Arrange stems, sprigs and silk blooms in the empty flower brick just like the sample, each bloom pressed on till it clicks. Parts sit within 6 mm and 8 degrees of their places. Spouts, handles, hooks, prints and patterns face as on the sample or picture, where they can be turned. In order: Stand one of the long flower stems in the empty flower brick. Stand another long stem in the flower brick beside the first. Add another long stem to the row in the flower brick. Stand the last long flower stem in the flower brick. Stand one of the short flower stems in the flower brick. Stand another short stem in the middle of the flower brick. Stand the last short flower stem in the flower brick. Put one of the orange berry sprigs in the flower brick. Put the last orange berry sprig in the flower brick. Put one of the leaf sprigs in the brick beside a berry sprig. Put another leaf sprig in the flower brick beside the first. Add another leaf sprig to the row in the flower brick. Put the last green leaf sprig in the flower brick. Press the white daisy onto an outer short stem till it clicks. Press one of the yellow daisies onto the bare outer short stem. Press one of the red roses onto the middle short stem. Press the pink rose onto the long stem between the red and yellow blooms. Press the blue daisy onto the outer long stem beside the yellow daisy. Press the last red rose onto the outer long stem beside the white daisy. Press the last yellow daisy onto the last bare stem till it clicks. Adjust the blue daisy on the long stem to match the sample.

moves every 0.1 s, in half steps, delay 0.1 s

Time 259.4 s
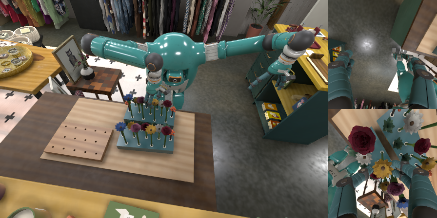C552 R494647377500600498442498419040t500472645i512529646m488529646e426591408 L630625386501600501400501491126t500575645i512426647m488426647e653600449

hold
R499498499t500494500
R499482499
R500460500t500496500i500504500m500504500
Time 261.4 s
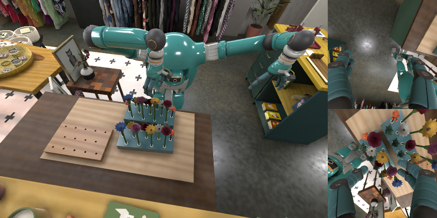C552 R495627379500600499446499416065t500459645i512541646m488541646e430584410 L630625386500600501400501491126t500575645i512426647m488426647e653600450

R499530501500496500500t500498500i500499500m500499500e492508500
R500514500500498500500t500499500i500494500m500494500
Rt500502500i500498500m500498500
Rt500505500i500498500m500498500
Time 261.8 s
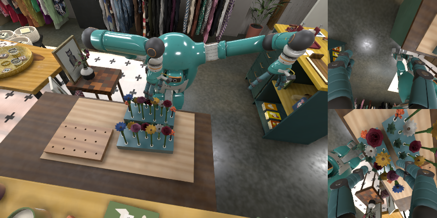C552 R495633379500600499449499414063t500459645i512539646m488539646e428586410 L630625386500600500400500491126t500575645i512426647m488426647e653600449

Rt500503500
hold
hold
R500516497
R500534497
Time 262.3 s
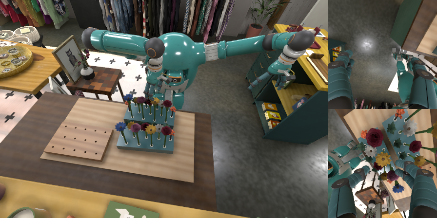C552 R495633379500600499449499414058t500462645i512537647m488537647e427586410 L630625386500600501400501491126t500575645i512426647m488426647e653600449

R500548497
R500554497t500504500i500496500m500496500
R500546500t500505500i500495500m500495500
R499530501t500505500i500495500m500495500
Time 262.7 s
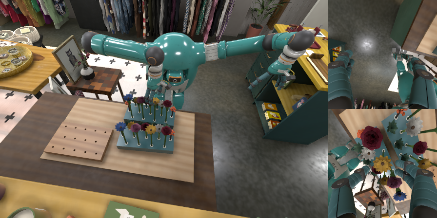C552 R495643378500600499449499414057t500463645i512536647m488537647e426590408 L630625386500600501400501491126t500575645i512426647m488426647e653600449

R500514500t500505500i500495500m500495500
R500506500t500505500i500495500m500495500
Rt500505500i500495500m500495500
Rt500505500i500495500m500495500
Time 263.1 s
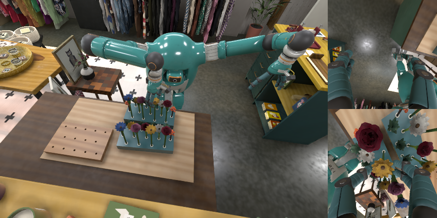C552 R495647378500600499449499414046t500468646i512531647m488531647e426592407 L630625386501600501400501491126t500575645i512426647m488426647e653600449

Rt500502500i500499500m500499500
Rt500506498i500496499m500496499
Rt500510497i500494498m500494498
R500498500i500493498m500493498
R500488497501500499500t500510497i500492498m500492498
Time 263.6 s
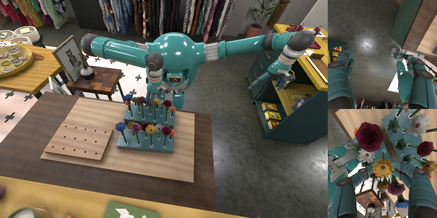C552 R495647378500600499449499414040t500471645i512528647m488529647e426592407 L630625386501600501400501491126t500575645i512426647m488426647e653600449

R499478493504500499500e504490504
R498476491t500509498
R497480494503500500500
hold
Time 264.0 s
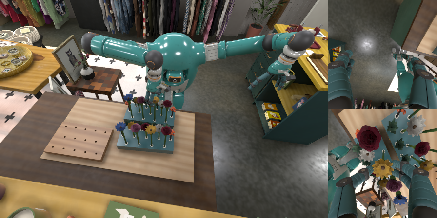C552 R495643377501600501449501414038t500473645i512528646m488527646e426590408 L630625386501600501400501491126t500575645i512426647m488426647e653600449

hold
R500500500
hold
Rt500508498i500492499m500493499
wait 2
R499512499
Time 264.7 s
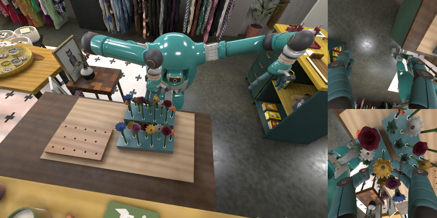C552 R495642377501600502449502414035t500474645i512526646m488526646e427590408 L630625386501600501400501491126t500575645i512426647m488426647e653600449

R499522499499500501500
R499524499
R501520499499500501500
R500512500
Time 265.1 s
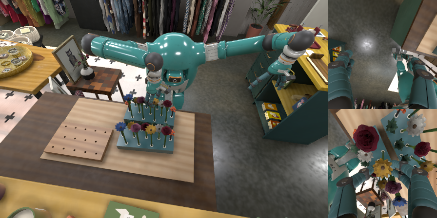C552 R494646377500600501449501414035t500474645i512526646m488525646e426591407 L630625386501600501400501491126t500575645i512426647m488426647e653600449

hold
Rt500509498i500493498m500494499
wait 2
R500502500
Rt500506499i500494499m500495499
R500502500t500502500i500498500m500498500
Rt500499500i500501500m500501500
Rt500498500i500502500m500502500
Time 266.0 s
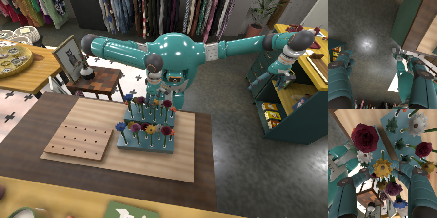C552 R494647377500600501449501414035t500474645i512526647m488526647e426592407 L630625386500600501400501491126t500575645i512426647m488426647e653600449

Rt500497500i500504500m500504500
Rt500496500i500504500m500505500
Rt500491500i500509500m500509500
Rm500508500
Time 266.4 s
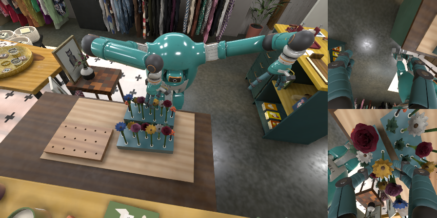C552 R494647377500600501449501414043t500470645i512530647m488530647e426592407 L630625386501600501400501491126t500575645i512426647m488426647e653600449

Rt500494500
hold
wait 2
R499502499
hold
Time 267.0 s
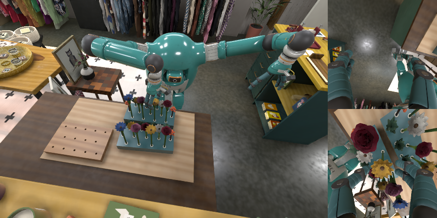C552 R494647377500600501449501414057t500462645i512537647m488537647e426592407 L630625386501600501400501491126t500575645i512426647m488426647e653600449

hold
hold
R501496499
R501484499
R497468500
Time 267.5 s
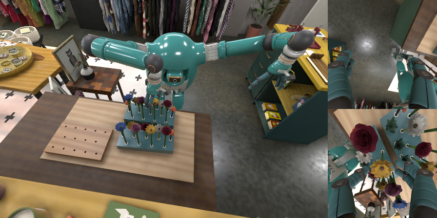C552 R494647376500600501449501414057t500462645i512537647m488537647e426592407 L630625386501600501400501491126t500575645i512426647m488426647e653600449

R480454505
R459446508
R436448512e457492542
R418458517500502500500e445500550
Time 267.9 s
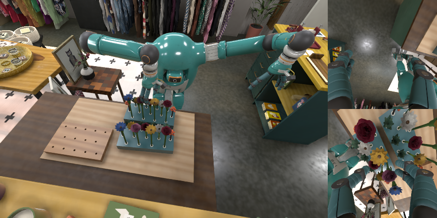C552 R488637378500600501449501414057t500462645i512537647m488537647e424590410 L630625386500600501400500491126t500575645i512426647m488426647e653600449

R410464519499510501500e441510554
R410472519499520501500e443516554
R417488518500522500500e448520550
R430504515500520500500
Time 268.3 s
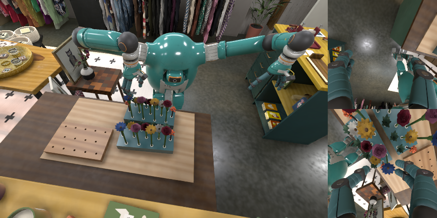C552 R469629382500600500440500420057t500462645i512537647m488537647e411592422 L630625386500600501400501491126t500575645i512426647m488426647e653600449

R454518509
R479522503499504501500
R493512501
hold
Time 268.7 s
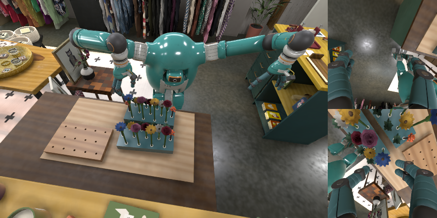C552 R460633383500600499435499424057t500462645i512537647m488537647e404596428 L630625386500600501400501491126t500575645i512426647m488426647e653600450

hold
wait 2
R501516499
R501534499
R501550499
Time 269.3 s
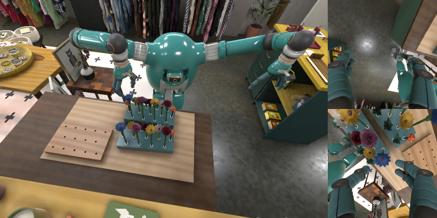C552 R460634383500600499435499424057t500462645i512537647m488537647e403597429 L630625386500600501400501491126t500575645i512426647m488426647e653600450

R500554500t500504500i500496500m500496500
R500546500t500505500i500495500m500495500
R500530500i500495500m500495500
R500514500t500505500i500495500m500495500
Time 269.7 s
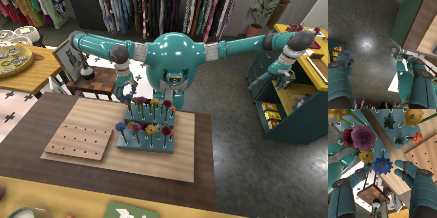C552 R460645383500600499435499424052t500465645i512534647m488534647e402600429 L630625386501600501400501491126t500575645i512426647m488426647e653600449

Rt500504500i500495500m500495500
Rt500504500i500495500m500495500
R500500500t500499500i500499500m500495500
Rt500500501m500499500
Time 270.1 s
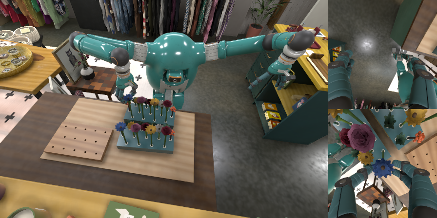C552 R460647383500600499435499424043t500469645i512530647m488529647e401600429 L630625386500600501400501491126t500575645i512426647m488426647e653600450

Rt500504499i500497499m500498499
Rt500510498i500494499m500496499
R500498500t500511497i500492498m500494498
R500490497503500500500m500493499
R502480493506500500500t500509498i500491498m500492498
R503476492
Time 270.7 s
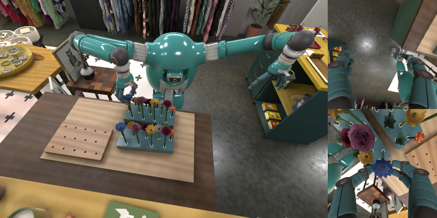C552 R460646383500600500435500424039t500471645i512528646m488527646e402600428 L630625386501600501400501491126t500575645i512426647m488426647e653600450

R502480493504500502500t500509498
R500488497i500493499
hold
hold
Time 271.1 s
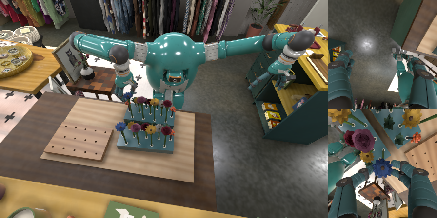C552 R460642382499600503435502424037t500472645i512527646m488526646e404599426 L630625386501600501400501491126t500575645i512426647m488426647e653600450

hold
hold
R500512497
R499524496500500503500
R499526499
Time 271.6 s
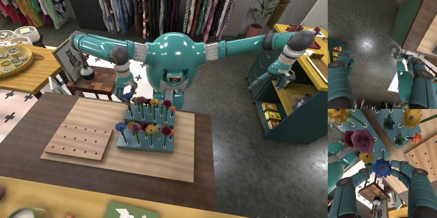C552 R460643382499600503435501424036t500473645i512526646m488526646e404599426 L630625386500600501400501491126t500575645i512426647m488426647e653600450

R500520500e500498503
hold
R500502500t500509498i500493499m500493499
hold
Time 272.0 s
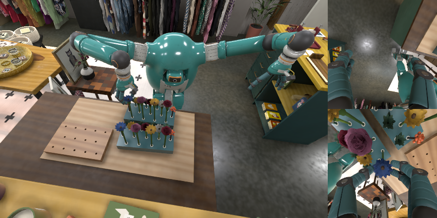C552 R460647381498600503435501424035t500473645i512526646m488525646e404599426 L630625386501600501400501491126t500575645i512426647m488426647e653600449

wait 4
R500502500
R500504500t500506499i500495499m500495499
Rt500502500i500498500m500498500
Rt500499500i500501500m500501500
Rt500498500i500502500m500502500
Rt500497500i500504500m500504500
Rt500496500i500504500m500505500
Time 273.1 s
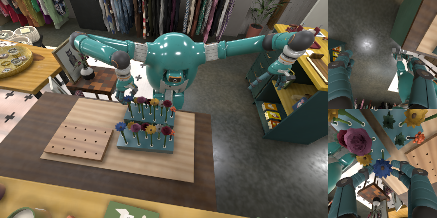C552 R460647381498600503435501424037t500472645i512527647m488526646e404599426 L630625386500600501400501491126t500575645i512426647m488426647e653600449

Rt500491500i500509500m500510500
hold
hold
hold
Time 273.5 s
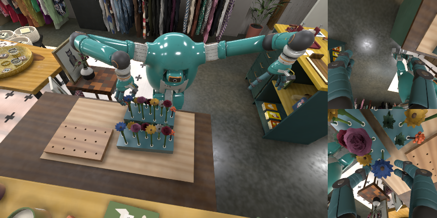C552 R460647381498600503435501424054t500464645i512535647m488535646e403599426 L630625386501600501400501491126t500575645i512426647m488426647e653600449

hold
R499500499
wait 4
R499498499
R499486499
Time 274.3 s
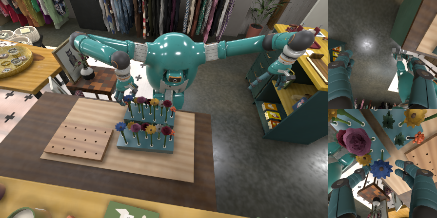C552 R460647381498600503435501424057t500463645i512536646m488537646e403599426 L630625386501600501400501491126t500575645i512426647m488426647e653600449

R501468499t500496500i500504500m500504500
R504442496t500487500i500513500m500513500
R509422489t500484500i500516500m500516500
R521418476m500512500
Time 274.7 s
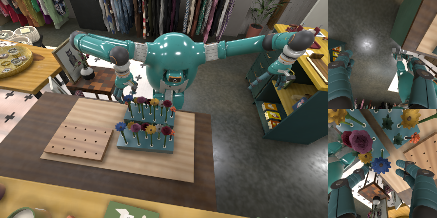C552 R460640380498600503435501424065t500458645i512541647m488541646e405597426 L630625386501600501400501491126t500575645i512426647m488426647e653600449

R535424461t500494500e553460463
R547440444499500501500e565460455
R554454438e573466450
R553472439
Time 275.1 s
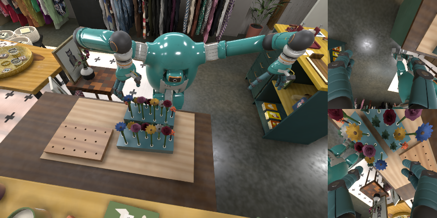C552 R467624372498600502435500424089t500446645i512553647m488552647e415590418 L630625386501600501400501491126t500575645i512426647m488426647e653600450

R545482446
R532490461
R520496477
R509498489
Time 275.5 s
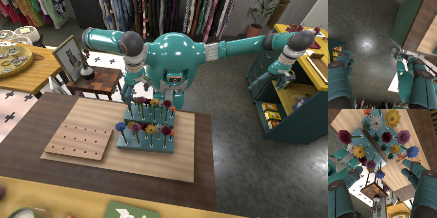C552 R477619361498600503435501424089t500446645i512553647m488552647e429586409 L630625386501600501400501491126t500575645i512426647m488426647e653600449

hold
hold
hold
hold
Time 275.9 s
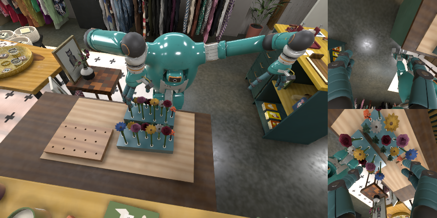C552 R478619360498600502435500424089t500446645i512553647m488552647e430586408 L630625386501600501400501491126t500575645i512426647m488426647e653600449

hold
hold
hold
hold
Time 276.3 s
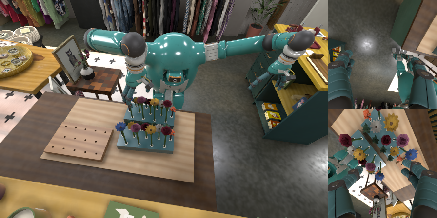C552 R478619360498600502435500424089t500446645i512553647m488552647e430586408 L630625386500600501400501491126t500575645i512426647m488426647e653600449

hold
hold
hold
hold
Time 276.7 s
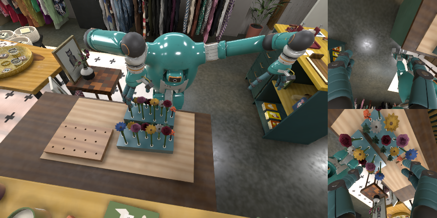C552 R478619360498600502435500424089t500446645i512553647m488552647e430586408 L630625386500600501400501491126t500575645i512426647m488426647e653600449

done
